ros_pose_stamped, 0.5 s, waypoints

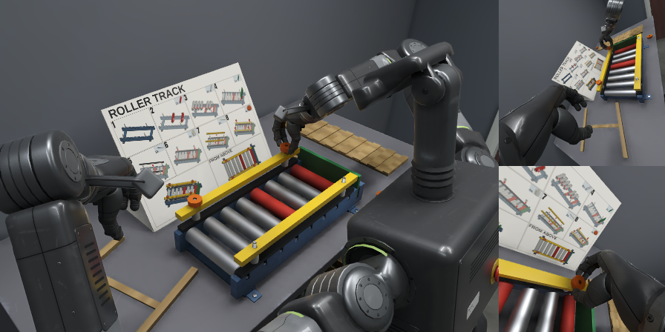R 475 -122 130, 7 -7 -100, 95 -29 9, 24, tips 15 26 124, 24 65 125, 6 64 125, -10 43 55, -22 42 51. L 360 400 281, 11 -13 -99, -63 76 -17, 38, tips 15 -20 124, 24 -73 125, 6 -73 125, -10 -40 66, -22 -39 59. Base. Camera -89 614 693, 56 -60 -56, -72 -70 2
right_pose: {position: {x: 0.4747, y: -0.1219, z: 0.1298}, orientation: {x: 0.804, y: 0.592, z: 0.008, w: 0.048}}
right_gripper: {position: 0.0235}
right_thumb: {thumb_x: 0.0154, thumb_y: 0.0261, thumb_z: 0.1239}
right_index: {index_x: 0.0242, index_y: 0.0652, index_z: 0.1249}
right_middle: {middle_x: 0.0055, middle_y: 0.0641, middle_z: 0.1254}
right_ring: {ring_x: -0.0102, ring_y: 0.0428, ring_z: 0.0555}
right_little: {little_x: -0.0220, little_y: 0.0419, little_z: 0.0505}
left_pose: {position: {x: 0.3600, y: 0.4003, z: 0.2812}, orientation: {x: -0.338, y: 0.937, z: -0.080, w: 0.031}}
left_gripper: {position: 0.0384}
left_thumb: {thumb_x: 0.0149, thumb_y: -0.0199, thumb_z: 0.1241}
left_index: {index_x: 0.0239, index_y: -0.0734, index_z: 0.1255}
left_middle: {middle_x: 0.0060, middle_y: -0.0733, middle_z: 0.1250}
left_ring: {ring_x: -0.0101, ring_y: -0.0401, ring_z: 0.0657}
left_little: {little_x: -0.0217, little_y: -0.0394, little_z: 0.0595}
base: {forward: 0.0000, left: 0.0000, turn_left: 0.000}

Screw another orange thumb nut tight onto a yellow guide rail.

right_pose: {position: {x: 0.4751, y: -0.1226, z: 0.1298}, orientation: {x: 0.871, y: 0.489, z: 0.000, w: 0.048}}
right_gripper: {position: 0.0231}
right_thumb: {thumb_x: 0.0157, thumb_y: 0.0254, thumb_z: 0.1239}
right_index: {index_x: 0.0242, index_y: 0.0660, index_z: 0.1248}
right_ring: {ring_x: -0.0103, ring_y: 0.0430, ring_z: 0.0551}
right_little: {little_x: -0.0215, little_y: 0.0415, little_z: 0.0509}
left_pose: {position: {x: 0.3603, y: 0.4006, z: 0.2810}, orientation: {x: -0.338, y: 0.937, z: -0.079, w: 0.030}}
left_gripper: {position: 0.0382}
left_thumb: {thumb_x: 0.0155, thumb_y: -0.0197, thumb_z: 0.1241}
left_middle: {middle_x: 0.0063, middle_y: -0.0727, middle_z: 0.1250}
left_ring: {ring_x: -0.0102, ring_y: -0.0401, ring_z: 0.0658}
left_little: {little_x: -0.0214, little_y: -0.0395, little_z: 0.0595}
